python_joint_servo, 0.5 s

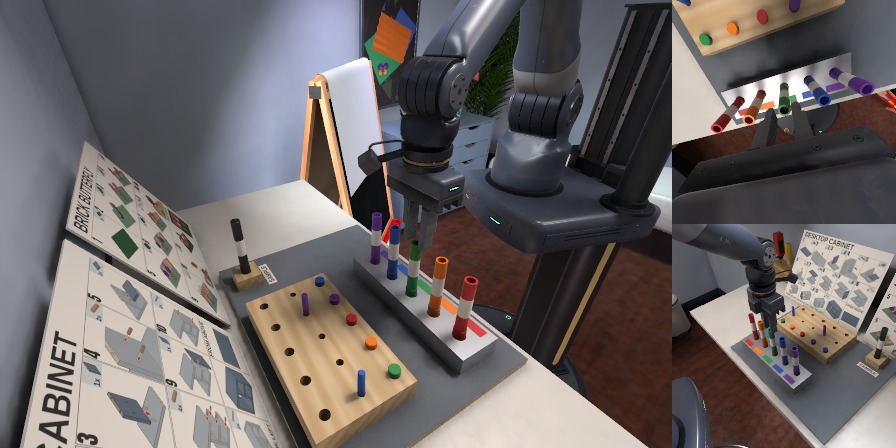R joints -32 32 96 0 52 11, 413 218 170, -1 0 -100, 34 -94 0, 24. Torso joints 546. Base. Camera 613 640 471, -14 -84 -52, -98 18 -3
arm.servo_j([-0.550, 0.566, 1.671, 0.008, 0.911, 0.196])
arm.gripper.move(0.024)
torso.move(0.546)
base.move(0.000, 0.000, 0.000)

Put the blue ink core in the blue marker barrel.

arm.servo_j([-0.610, 0.736, 1.374, 0.001, 1.030, 0.260])
